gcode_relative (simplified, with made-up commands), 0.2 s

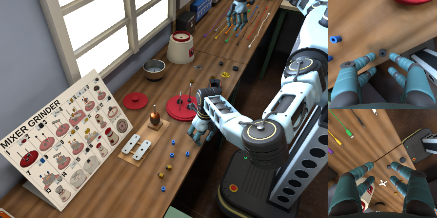R 430 -354 201, 0 0 -100, -83 56 0, 36, tips 19 -26 131, 19 26 131, -19 26 131, -19 -26 131. L 325 309 31, 0 0 -100, -50 -87 0, 28, tips 19 22 131, 19 -22 131, -19 -22 131, -19 22 131. Base. Camera 148 926 815, 35 -62 -70, -87 -49 0

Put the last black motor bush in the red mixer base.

T1 G91 G1 X0.0 Y0.0 Z0.0 A0.0 B0.0 C0.0 S35.8
T2 G91 G1 X-0.1 Y0.0 Z-7.5 A0.0 B0.0 C0.0 S27.8
